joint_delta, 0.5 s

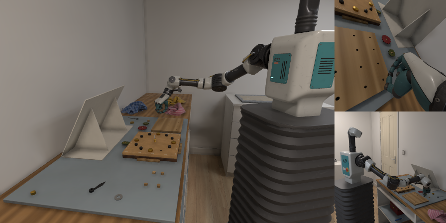R joints 15 59 70 82 -67 -47, 444 -577 66, 1 0 -100, 90 43 1, 3, tips 18 33 106, 18 58 108, 7 44 63, -10 41 57, -22 41 52. Torso joints 391. Base. Camera 635 620 434, -18 -94 -28, -98 19 0

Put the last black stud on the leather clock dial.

R466456723432453622497t500505497i501493497m500500500r500501499l500500499
